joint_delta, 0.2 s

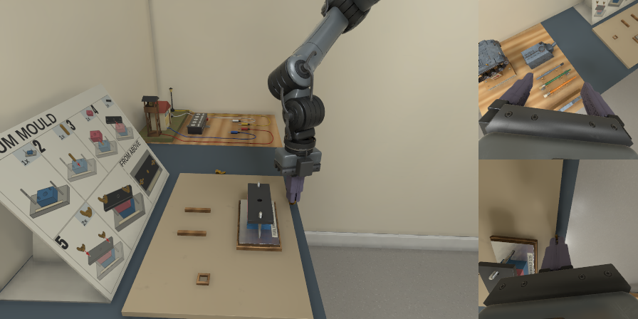R joints 34 60 -80 111 -58 -37 20, 273 -290 37, 0 0 -100, -96 -30 0, 3. L joints -38 43 38 127 -65 -12 -139, 358 389 248, 57 -35 -74, -64 -75 -14, 94. Torso joints 724. Base. Camera 396 308 432, 2 -89 -45, -100 -3 2

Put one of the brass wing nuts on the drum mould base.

R537477515534412499552497 B500500500
